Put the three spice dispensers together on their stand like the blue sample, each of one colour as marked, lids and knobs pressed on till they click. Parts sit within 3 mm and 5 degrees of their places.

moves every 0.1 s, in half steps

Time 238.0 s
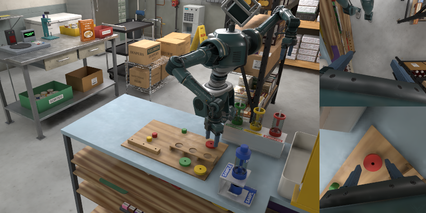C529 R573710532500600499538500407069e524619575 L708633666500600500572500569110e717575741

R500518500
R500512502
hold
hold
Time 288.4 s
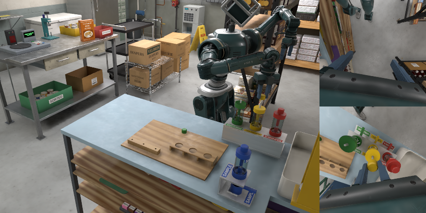C529 R632648543501600499599500513029e562616554 L708633666500600500572500569110e717575741

R498502500
R500516502
R500528504
R500534504
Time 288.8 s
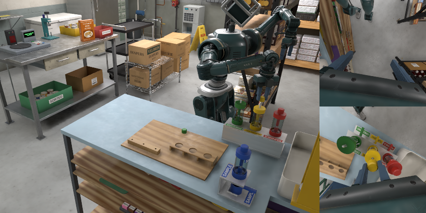C529 R632652544501600499599500513029e561617554 L708633666500600500572500569110e718575741

R500532502500500498500
R500526502
R500520500
R500516500
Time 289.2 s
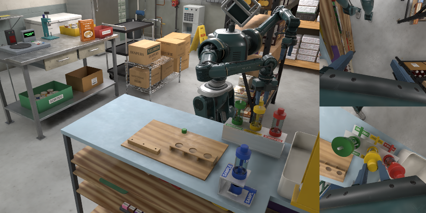C529 R632657544501600499599499513029e560619555 L708633666500600500572500569110e718575741

R500514500
R500514500
R500514500
hold
